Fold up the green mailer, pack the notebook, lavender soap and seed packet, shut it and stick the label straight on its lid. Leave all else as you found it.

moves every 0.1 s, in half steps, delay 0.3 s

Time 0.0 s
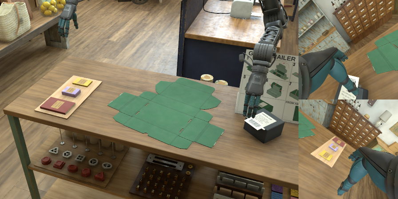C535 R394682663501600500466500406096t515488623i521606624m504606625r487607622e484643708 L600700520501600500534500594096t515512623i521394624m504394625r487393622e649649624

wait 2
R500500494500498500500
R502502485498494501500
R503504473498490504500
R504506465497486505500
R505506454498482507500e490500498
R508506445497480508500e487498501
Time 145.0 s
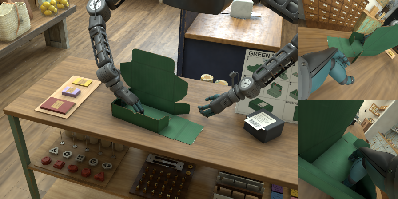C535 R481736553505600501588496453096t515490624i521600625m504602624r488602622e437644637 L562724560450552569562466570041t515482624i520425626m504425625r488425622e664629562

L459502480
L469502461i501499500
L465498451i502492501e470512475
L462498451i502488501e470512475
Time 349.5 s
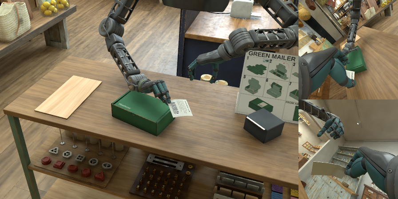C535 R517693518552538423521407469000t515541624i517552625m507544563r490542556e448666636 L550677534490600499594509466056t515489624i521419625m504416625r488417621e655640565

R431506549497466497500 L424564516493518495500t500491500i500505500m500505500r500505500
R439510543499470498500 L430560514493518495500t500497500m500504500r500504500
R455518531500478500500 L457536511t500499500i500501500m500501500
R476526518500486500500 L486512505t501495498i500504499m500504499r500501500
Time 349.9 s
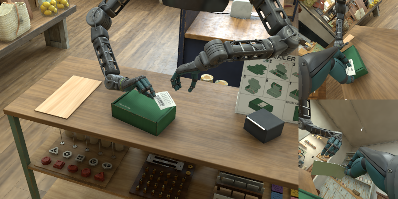C535 R502695530570535438527406476000t515541624i517552625m507544563r490542556e435655635 L534691538494600497587503451031t515477625i521432625m504431625r488431622e638647560

R491534508 L503502500500500500500t500499500i500501500m500501500
R491534505 Lt500494498i500504499m500502499
R482532507 Lt501490498i500506499m500502499
R478530508501500502500 L500498500t500501500i500499500m500499500
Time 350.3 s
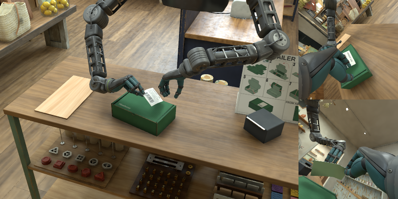C535 R493698538580535450529406482000t515541624i517552625m507544563r490542556e434652633 L524699540496600494583500444023t515472624i521435625m504435625r488435622e627650558

R478532508504500505500
R480530507505500506500
R478530506505500509500 Lt500503501
R481528506506500510500
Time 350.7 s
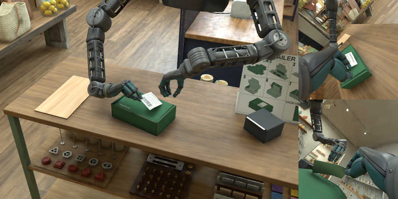C535 R490705539580535451530406482000t515541624i517552625m507544563r490542556e437655631 L524699540496600494583500444011t516465622i521440624m504437624r488435622e627650558

R487518503
hold
hold
hold
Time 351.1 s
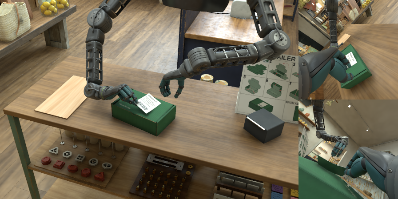C535 R485712541578541453535409478000t515541624i517552625m507544563r490542556e438655630 L524699540496600494583500444021t515471624i521436625m504435625r488435622e627650558

R509484498497498497500
R514472495495496494500e495490494
R516472494496496493500
R512482495499494496500
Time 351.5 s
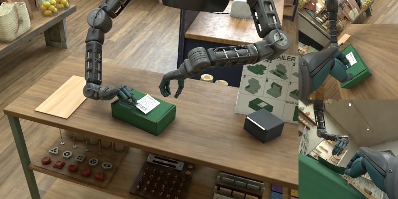C535 R485713541577542453536409478000t515541624i517552625m507544563r490542556e438655630 L524699540496600494583500444021t515471624i521436625m504435625r488435622e627650558

R503498500
R494512500501496504500
R489524502502498506500
R486528502502500506500
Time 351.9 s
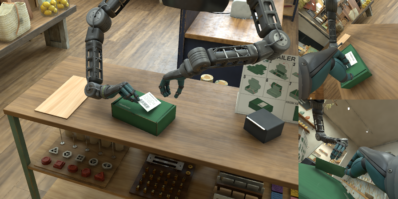C535 R488708540581538455533407481000t515541624i517552625m507544563r490542556e437654629 L524699540496600494583500444021t515471624i521436625m504435625r488435622e627650558

R491520502
R497506503501500502500
R500500500501500502500
hold
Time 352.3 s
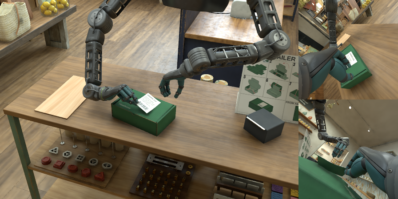C535 R486712540580541456536409480000t515541624i517552625m507544563r490542556e439655627 L524699539496600494583500444021t515471624i521436625m504435625r488435622e627650558

Rt501507498i501492497m500501500r500501500 L495504504
Rt500502499i500497499r500501500 L466522525498500501500
Rt500499500i500501500m500499500r500499500 L435542547494500502500
Rt500497500i500503500m500499500r500499500 L418550558493500504500
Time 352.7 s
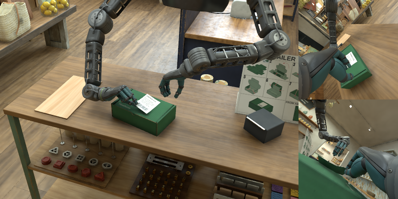C535 R485713540580542457537409480000t515541624i517552625m507544563r490542556e439655627 L524699540496600494583500444021t515471624i521436625m504435625r488435622e627650558

R498498501t500495500i499505500 L421550558494500505500
Rt500491500i499508500m500501504r500499504 L436546548495500504500
Rt500491500m500500504r500498506 L452538534497500503500
Rt500492500m500499508r500498506 L476532518
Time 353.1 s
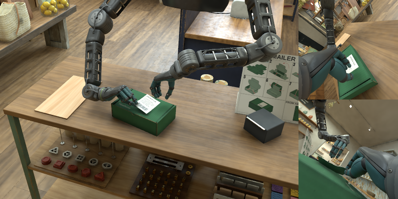C535 R485713540579542457537409480000t515540624i517553625m507544563r490542556e439655627 L512706548494599491583500444021t515471624i521436625m504435625r488435622e619655560

R502498499t500494500m500500505r500499506 L494526505498500501500
Rt500497501m500501504 L500524500
Rm500500502r500500503 L500522500
Rm499500502 L504522499
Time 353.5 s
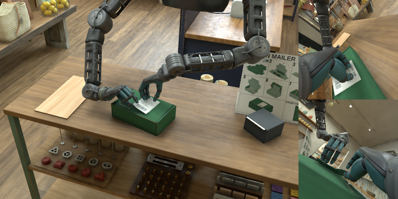C535 R485713541579542457537409480007t515531624i516560625m507544568r490540561e439654627 L502715555493599489583500444021t515471624i521436625m504435625r488435622e610659564

Rt501502500m499500502 Lt499499500i500498501
Rm500500502 Lt499497499i500499500
Rt501503500 Lt499492499i500502500m500502500
Rt500503500m500500501 Lt500488497i500504499m500503499
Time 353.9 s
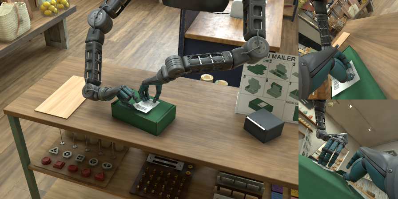C535 R485712540579542456537409480010t515527625i516561625m507544572r490540566e439654627 L501717555492599488583500444021t516472624i521437625m504435625r488435622e610660564

Lt500485497i500506499m500504499
Rt500502500 Lt501490497
Lt499509502i500495502m500498501
Rt499501500 Li500493502
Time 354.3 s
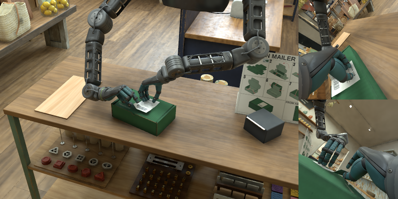C535 R485713540579542456537409480007t516530625i516561625m506544574r490540566e439654627 L501717556491599489583501444015t515467623i521438624m504437625r488435622e610660564

Li500493503m500497501
Lt500507502i501493503
Lt500507502i501493503
Lt500506502i501492503
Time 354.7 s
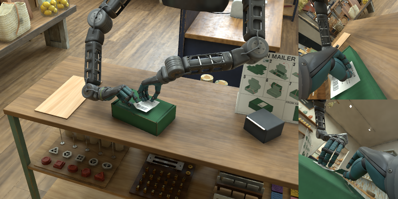C535 R485712540579542456537409480006t516532625i516561625m506544574r490540566e439654627 L500717556491599489583502444012t515465623i521439624m504437625r488435622e610660565

Lt500506501i500491502
Lt501506501
R503502503 Lt501506501i500490502
Li500490502
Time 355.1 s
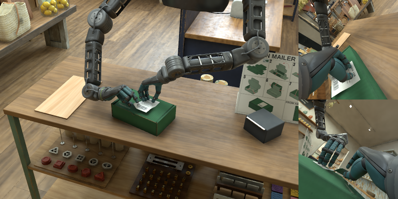C535 R485712540579542456537409480005t515532625i516561625m506544574r490540566e439654627 L501717556491599489583502444017t515469624i521439625m504436625r488435622e610660565

Rt500499499 Lt501506502i500489503
Lt501507502
Li501488503
Lt502507501
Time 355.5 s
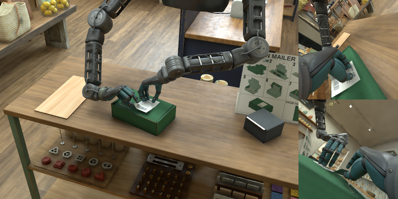C535 R485713540579542456537409480005t515532625i516561625m506544574r490540566e439654627 L501717555491599489583502444018t514470624i521438625m504436625r488435622e610660565

Lt502507501i501487502
R497500500
R495500494 Li500487502
R492500488t500500501 Li500487502
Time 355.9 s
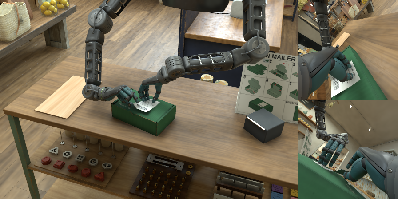C535 R485713540579542456537409480006t515531624i516561625m506544574r490540566e439654627 L501717555491599489583501444019t515470625i521438625m504436625r488435622e610660564

R489498488 Li500486502
R488498486
R486498483t495502500 L504522502
R483496480t493502499
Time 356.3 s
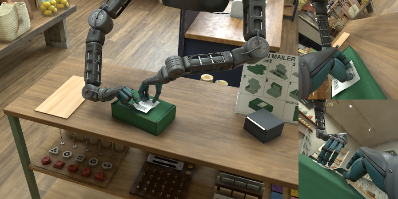C535 R485713539580542457537409480007t518530624i516561625m506544574r490540566e440655626 L501717555491599489583501444020t515471624i521437625m504436625r488435622e610660564

R480494480t490503499 Lt502507501
R484496485t489503498
Rt487503498 Lt503504501i501492502
Rt485503498 Li502493502
